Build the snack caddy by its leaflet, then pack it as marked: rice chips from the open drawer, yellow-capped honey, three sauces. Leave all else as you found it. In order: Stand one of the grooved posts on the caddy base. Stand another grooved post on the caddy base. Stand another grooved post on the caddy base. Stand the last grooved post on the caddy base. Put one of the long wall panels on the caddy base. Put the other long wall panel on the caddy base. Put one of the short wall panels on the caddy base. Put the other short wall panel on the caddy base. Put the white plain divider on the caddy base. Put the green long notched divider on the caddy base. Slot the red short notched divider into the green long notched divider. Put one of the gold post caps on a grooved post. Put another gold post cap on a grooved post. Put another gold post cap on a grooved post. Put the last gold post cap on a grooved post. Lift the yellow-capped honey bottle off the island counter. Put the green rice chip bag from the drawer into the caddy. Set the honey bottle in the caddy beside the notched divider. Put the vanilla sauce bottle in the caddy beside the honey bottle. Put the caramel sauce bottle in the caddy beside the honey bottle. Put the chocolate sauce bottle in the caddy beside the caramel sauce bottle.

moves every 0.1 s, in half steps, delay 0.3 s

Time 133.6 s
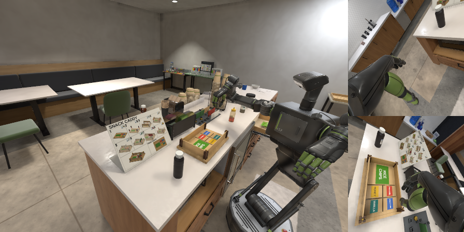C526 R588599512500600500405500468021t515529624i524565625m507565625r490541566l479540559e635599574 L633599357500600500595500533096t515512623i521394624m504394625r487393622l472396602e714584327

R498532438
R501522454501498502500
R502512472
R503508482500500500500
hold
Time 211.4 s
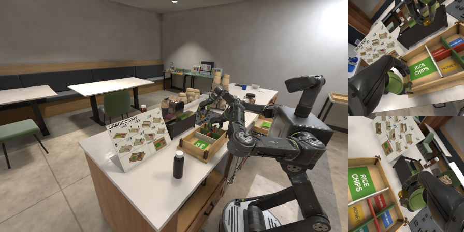C526 R557621510501600500400501505022t515529624i524566625m506566625r490543556l478542551e637609542 L570623456498600498588501452021t515471624i524436625m506435625r490460566l479460560e576589369

R429524430501506502500 L479472396500494500500
R429524432501506502500 L479472396499492498500
R429522432501506502500 L479474398499492498500
R430522435501506502500 L479474402502492499500
R435522438501506502500e468468407 L480474408502494499500
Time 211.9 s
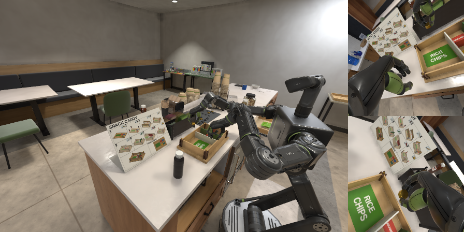C526 R537628490501600500400501510022t515529624i524566625m506566625r490543556l478542551e621607522 L563616427498600499591501458021t515471624i524436625m506435625r490460566l479460560e586589341

R450520452e479464425 L486478425499494498500
R466516471499504502500e488476441 L490482447
R484516488e494488466 L495488468
R496514501e502498491 L499492482500498500500
R501506504
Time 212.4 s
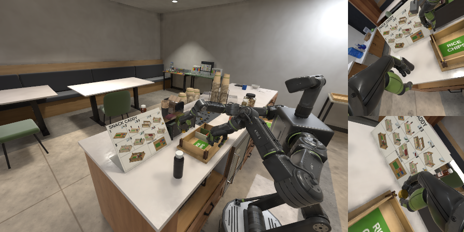C526 R519635473501600501401501515022t515529624i524566625m506566625r490543556l478542551e613600500 L558610401500600500593500464021t515471624i524436625m506435625r490460566l479460560e599591325

L502496499
hold
R504498501501500502500
hold
hold
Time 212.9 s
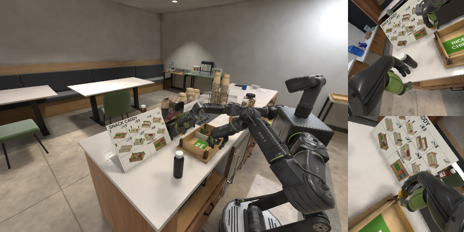C526 R518638473500600500401500515022t515529624i524566625m506566625r490543556l478542551e613600499 L557609399500600501594500465021t515471624i524436625m506435625r490460566l479460560e601591323

hold
hold
R505498503 L505498503
R508498506 L506498505
hold
L504496505
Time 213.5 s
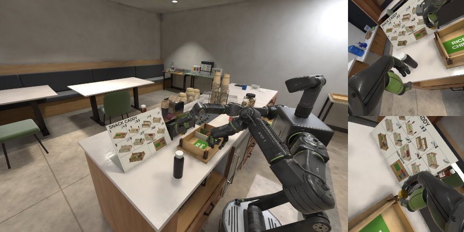C526 R518638473500600500401500515022t515529624i524566625m506566625r490543556l478542551e613600500 L557609399500600501594500465021t515471624i524436625m506435625r490460566l479460560e601591323

hold
Rt502518495m500488495
hold
R507502504
R512508505498500501500e502500514
